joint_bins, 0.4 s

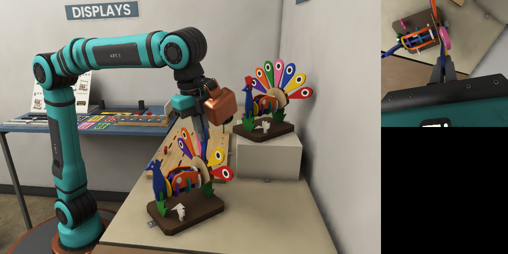R joints 48 2 85 8 86 28, 512 -451 1088, 19 1 -98, 95 24 18, 6. Camera 332 -1068 1351, 22 91 -35, 97 -24 -4

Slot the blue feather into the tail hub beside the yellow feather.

120 145 111 114 160 125 0
